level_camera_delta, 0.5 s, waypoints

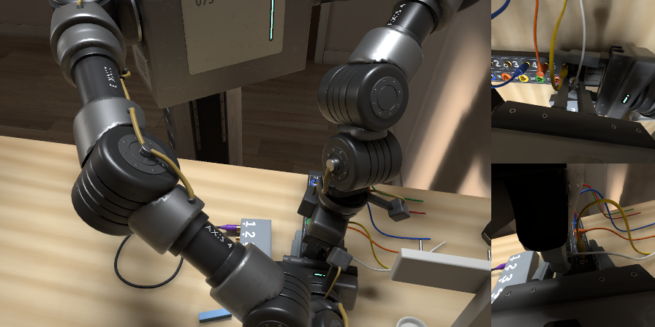R 123 554 399, 19 26 95, 98 0 -19, 60. L 106 533 377, -18 98 7, -38 0 -93, 17. Base. Camera 586, 0 68 73, 100 0 0

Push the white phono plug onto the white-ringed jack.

R500501500502499499490 L499478499491500480500 B500500500
